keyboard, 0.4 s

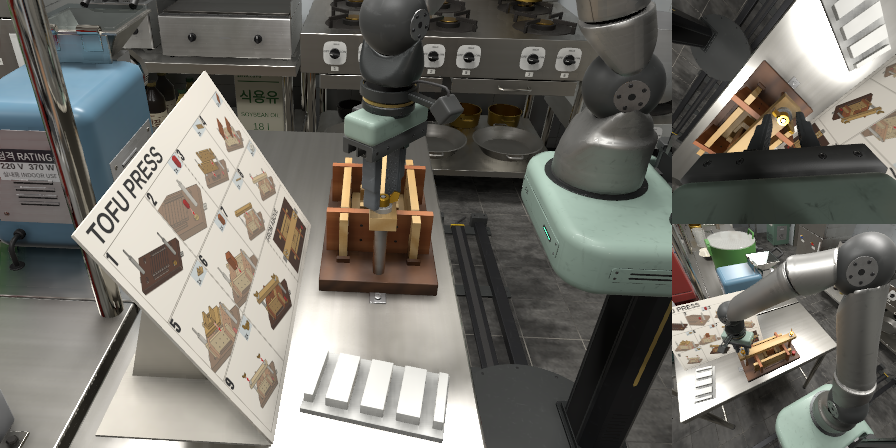R 66 369 636, 0 100 0, -68 0 -73, 34. Camera 522, 1 55 84, 100 -1 0

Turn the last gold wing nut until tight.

> d1 r17
